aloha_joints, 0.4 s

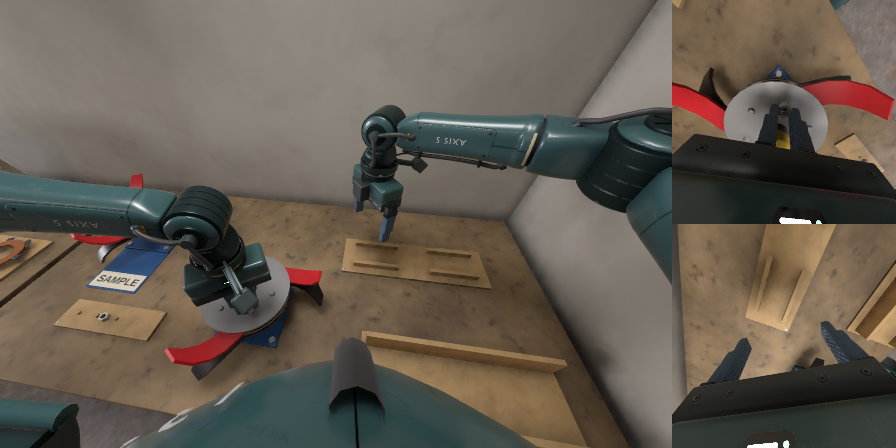R joints 98 18 -100 80 -81 83 -58, 511 -51 166, 0 1 -100, -87 -49 0, 98. L joints 101 54 -109 136 -93 79 110, 311 180 131, 0 0 -100, -48 88 0, 16. Torso joints 443. Base. Camera 112 5 526, 73 4 -69, 6 -100 0
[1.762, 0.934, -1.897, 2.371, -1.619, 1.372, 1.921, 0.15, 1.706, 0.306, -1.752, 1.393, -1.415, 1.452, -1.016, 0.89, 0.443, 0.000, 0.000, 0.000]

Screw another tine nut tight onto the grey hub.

[1.752, 0.927, -1.931, 2.366, -1.653, 1.345, 1.927, 0.08, 1.705, 0.306, -1.753, 1.393, -1.416, 1.451, -1.016, 0.89, 0.444, 0.000, 0.000, 0.000]
